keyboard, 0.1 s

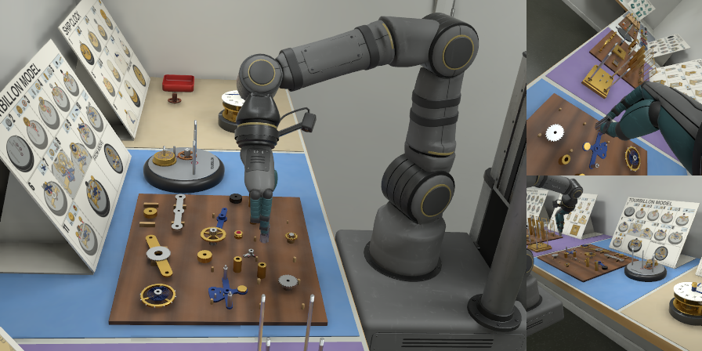R 32 488 753, 9 100 -1, -9 0 -100, 0, tips 13 30 105, 13 50 106, 6 37 57. Base. Camera 1477, 3 47 88, 100 -6 0

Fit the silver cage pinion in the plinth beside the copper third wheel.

> a15 r1 w21 e3 x1 thumb 0 1 -1 index -1 -1 -1
